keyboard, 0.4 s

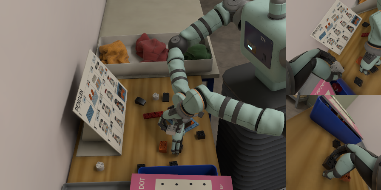R 74 1068 911, 0 100 0, -41 0 -91, 46, tips 12 9 105, 20 69 106, 5 66 105. L 43 878 837, 0 100 1, 95 0 -31, 26, tips 12 -19 104, 21 -57 106, 5 -58 105. Base. Camera 1083, -4 65 76, 100 7 0

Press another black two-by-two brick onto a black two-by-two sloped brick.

R> x13 thumb 0 3 0 index 0 -5 0 middle 0 -6 0 L> x15
